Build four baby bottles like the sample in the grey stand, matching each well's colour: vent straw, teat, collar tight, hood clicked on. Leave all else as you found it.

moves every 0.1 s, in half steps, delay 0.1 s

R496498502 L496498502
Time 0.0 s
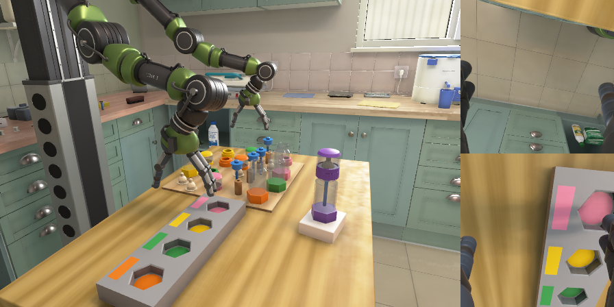C519 R473579419500600500597500474126t500425646i512574647m488574647e421495459 L521579567500600500403500526126t500575645i512426647m488426647e459493583

R504492500500498496500
R517484498498494492500
R533470494497486486500
R547458491497480481500
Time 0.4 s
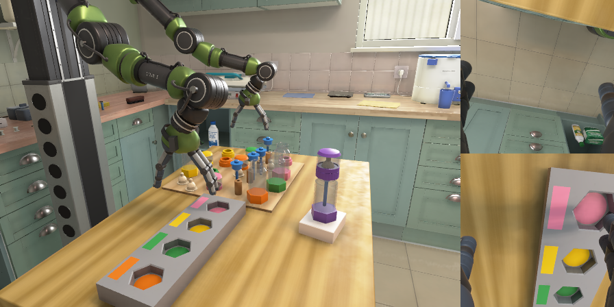C519 R475578419503600500597497476126t500425646i512574647m488574647e420496459 L521580567500600500403500526126t500575645i512426647m488426647e460493583

R557446493496474475500
R563438495497468472500
R560436503497464472500
R554436508495460473500
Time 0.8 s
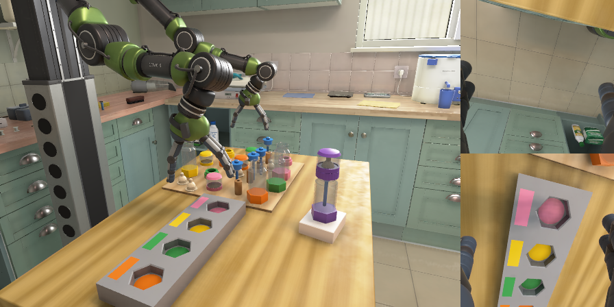C519 R487567417519598500598481495126t500425646i512574647m488574647e420497461 L521580567500600500403500526126t500575645i512426647m488426647e460493583

R544440515496458475500
R536442522496456479500
R525446527495454482500
R515452533497454486500
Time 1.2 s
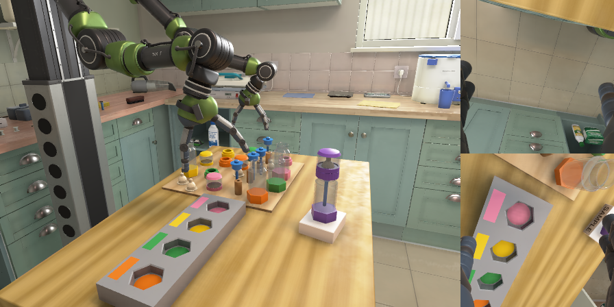C519 R494559420530595503594470517126t500425646i512574647m488574647e418499464 L521580567500600500403500526126t500575645i512426647m488426647e460493583

R506458537498454488500
R496464540497452490500
R486468543496452493500
R478472545497452495500
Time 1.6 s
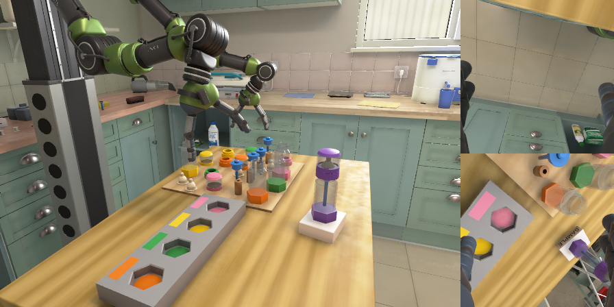C519 R495552426535593511583464542126t500425646i512574647m488574647e415503468 L521580567500600500403500526126t500575645i512426647m488426647e460493583

R472476546497452499500
R468478546496452500500
R461480547496452502500
R457482547497452504500
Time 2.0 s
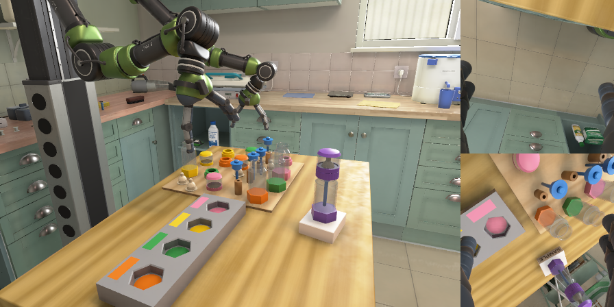C519 R490548435531593519565465567126t500425646i512574647m488574647e408509473 L521580567500600500403500526126t500575645i512426647m488426647e460493583

R451482545496452505500
R449480545496452505500
R445480542494452505500
R443478538492452506500
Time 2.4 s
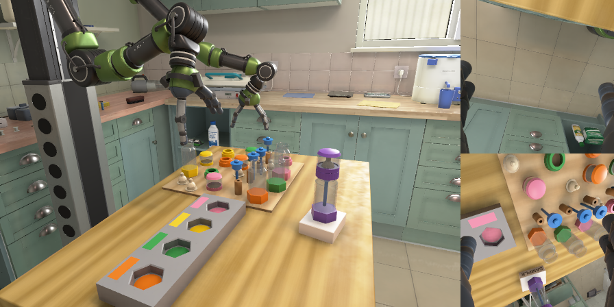C519 R482545442523594524547468582126t500425646i512574647m488574647e403512477 L521580567500600500403500526126t500575645i512426647m488426647e460493583

R442476537493452508500
R439474534493452508500
R437472530490454507500
R435468527490454507500
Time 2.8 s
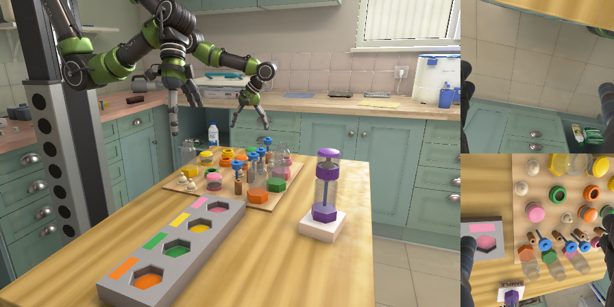C519 R472541448512596524523473594126t500425646i512574647m488574647e396515481 L521580567500600500403500526126t500575645i512426647m488426647e460493583

R434464525488454508500
R433462523487454509500
R433458519486454507500
R431456515484454508500
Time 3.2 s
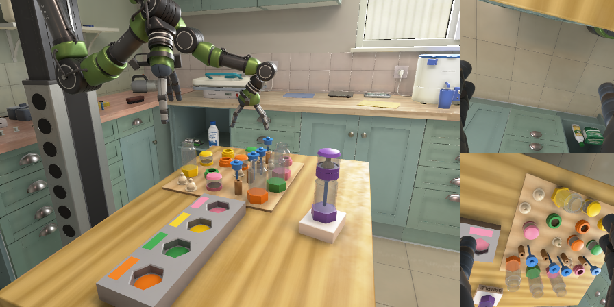C519 R461535452502598519498481598126t500425646i512574647m488574647e389517485 L521580567500600500403500526126t500575645i512426647m488426647e460493583

R432452513484456508500
R430450512481456507500
R432448508481460507500
R437452505481464507500
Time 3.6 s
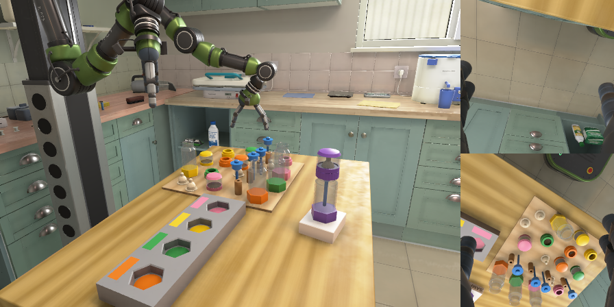C519 R450527453494599508473491596126t500425646i512574647m488574647e382519489 L521580567500600500403500526126t500575645i512426647m488426647e460493583

R448460504485470506500
R458468502488478506500
R473478500493486504500
R485488501496492502500
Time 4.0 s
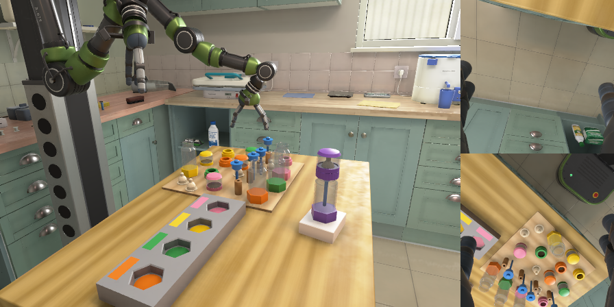C519 R441520454490599498457498590126t500425646i512574647m488574647e376520491 L521579567500600500403500526126t500575645i512426647m488426647e460493583

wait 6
R496498500
hold
hold
hold
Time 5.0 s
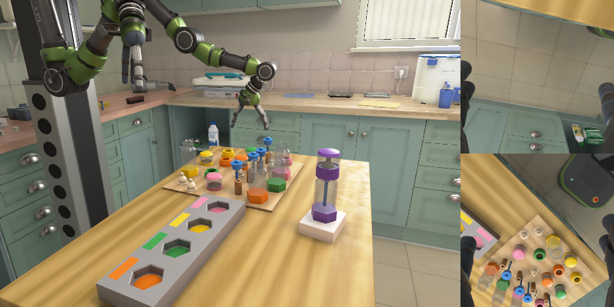C519 R440520454490599497455498589126t500425646i512574647m488574647e375520491 L521580567500600500403500526126t500575645i512426647m488426647e460493583

B501501500
B508505500
B519512500
B531519500
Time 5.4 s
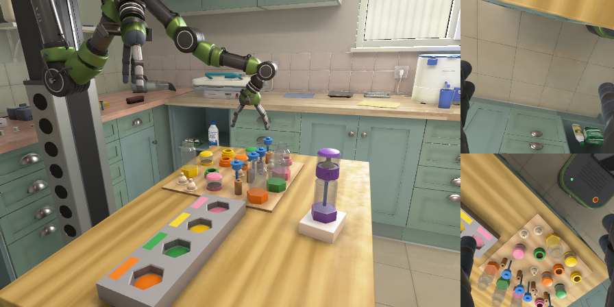C519 R441519454490599497455498589126t500425646i512574647m488574647e377520492 L523579567500600500403500526126t500575645i512426647m488426647e461493584

B540524501
B543526501
B541525500
B535521500
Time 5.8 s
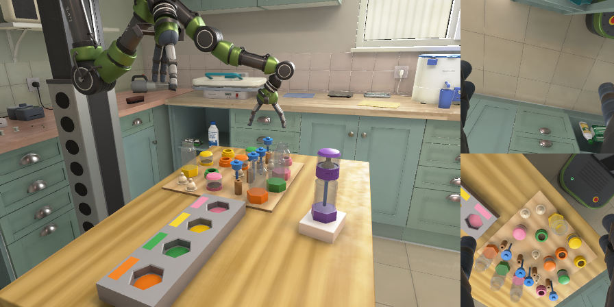C519 R466520461489599497455498589126t500425646i512574647m488574647e400520498 L547580574499600500403499526126t500575645i512426647m488426647e485492590

B526515500
R480496497 B513508500
hold
hold
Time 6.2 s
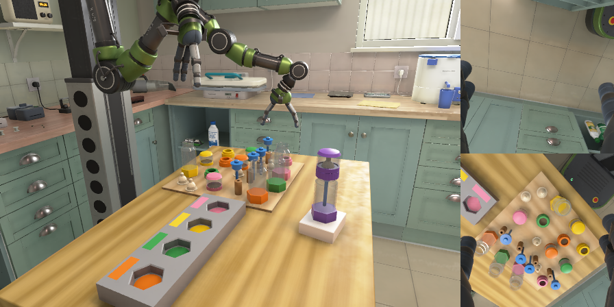C519 R473520464489599496455498589126t500425646i512574647m488574647e407520501 L554580577499600500403499526126t500575645i512426647m488426647e491494593

hold
hold
hold
hold
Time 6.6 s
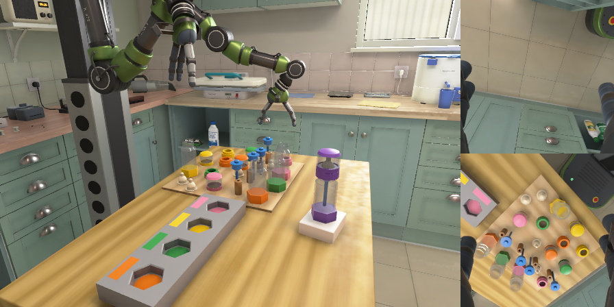C519 R471519463490599497455498589126t500425646i512574647m488574647e407520501 L552579576500600500403500526126t500575645i512426647m488426647e492493593

hold
hold
hold
hold
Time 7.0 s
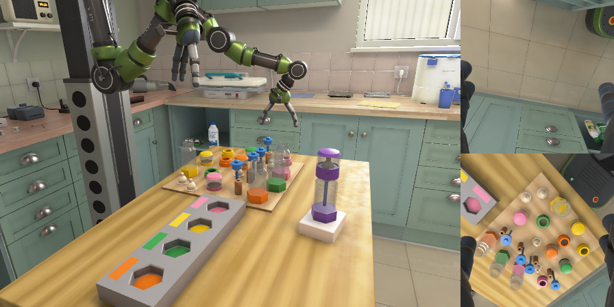C519 R473520463490599497455498589126t500425646i512574647m488574647e408520501 L554580577500600500403500526126t500575645i512426647m488426647e492493593

hold
hold
hold
R498504501 L498504501e504502498
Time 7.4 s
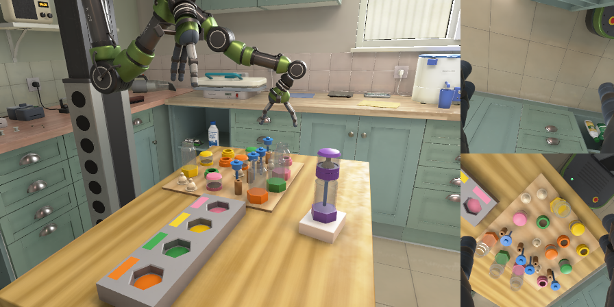C519 R472520463490599497455498589126t500425646i512574647m488574647e408520501 L553579576500600500403500526126t500575645i512426647m488426647e492493593

R496518502e502520499 L496518502e502516499
R494536501e502536499 L494536501e504532498
R496550500e500548500 L496548500e506542499
R498554501e502552499 L498552501e506546499
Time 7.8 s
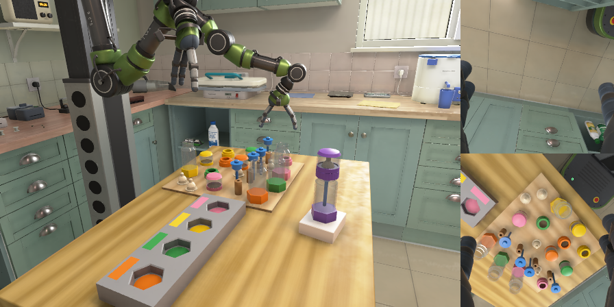C519 R472524463490599497455498589126t500425646i512574647m488574647e407523501 L553584577500600500403500526126t500575645i512426647m488426647e492495593

R500548500e506552499 L498546501e504550498
R498532501e508538498 L498532501e502536499
R498514501 Le502518499
hold
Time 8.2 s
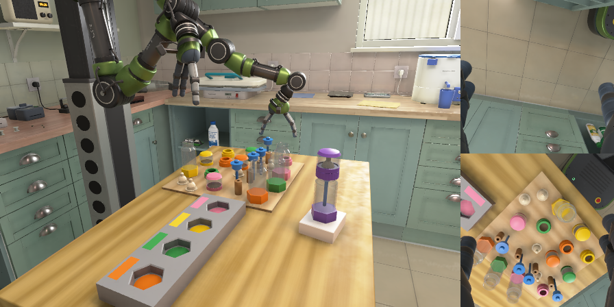C519 R472531463490599497455498589126t500425646i512574647m488574647e408532501 L553591576500600500403500526126t500575645i512426647m488426647e492505593

hold
hold
hold
R498498501t500501500i500499500m500499500
R502486499t500509500i500491500m500491500
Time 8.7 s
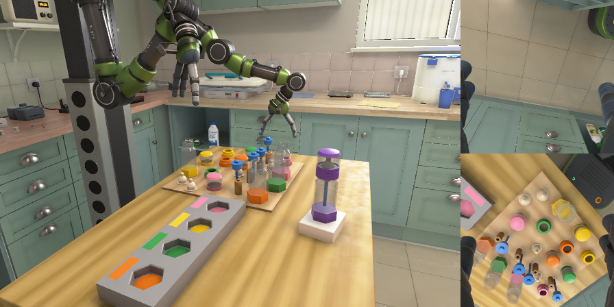C519 R472531463490599497455498589126t500425646i512574647m488574647e408532501 L553591576500600500403500526126t500575645i512426647m488426647e492505593

R506476495t500512500i500488500m500488500
R526482484501500497500t500511500i500489500m500489500
R544500473501502497500t500510499i500490499m500490499
R565524460502502495500t500511500i500489500m500489500
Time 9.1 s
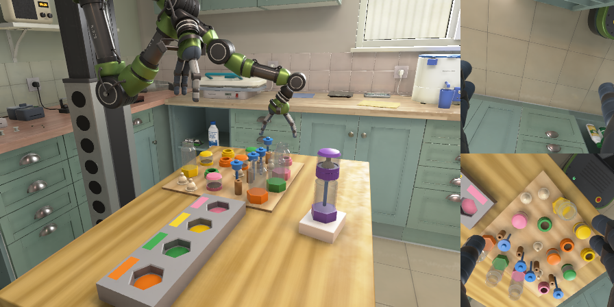C519 R475529462490599497455498589106t500438646i512561647m488561647e413531499 L553591576500600500403500526126t500575645i512426647m488426647e492505593

R580542450502502495500t500511500i500489500m500489500
R588554443501502493500t500512500i500488500m500488500
R593562441501504493500t500511500i500489500m500489500
R594566442501504493500t500511500i500489500m500489500
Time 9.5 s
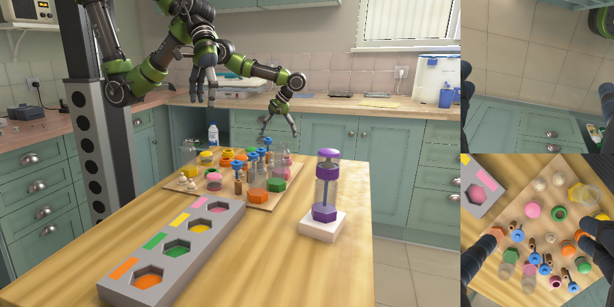C519 R487535454492600498456498590082t500450646i512549647m488549647e418530496 L553591576500600500403500526126t500575645i512426647m488426647e492505593

R594568442501502493500t500503500i500497500m500497500
R592568443501502493500t500514498i500489499m500489499
R590568444500502491500t500501500i500499500m500499500
R582562449500502491500t500514498i500489499m500489499
